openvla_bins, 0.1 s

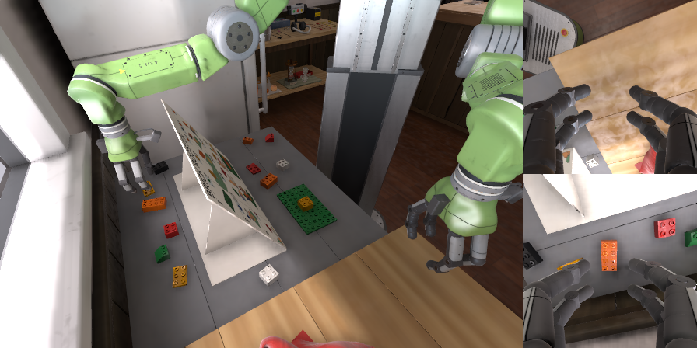R -319 15 685, 6 75 66, 22 64 -74, 46, tips 18 -31 147, 18 31 147, -18 31 147, -18 -30 147. L 307 130 461, 5 75 66, 11 65 -75, 46, tips 18 31 146, 18 -31 147, -18 -31 147, -18 30 147. Base. Camera 559, -5 -75 -66

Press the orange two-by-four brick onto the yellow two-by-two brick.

128 135 135 128 128 129 93 128 128 128 128 128 128 128 128 128 128 128 128 128 128 128 128 128 128 92 128 128 128 128 128 128 128 128 128 128 128 128 128 128 128
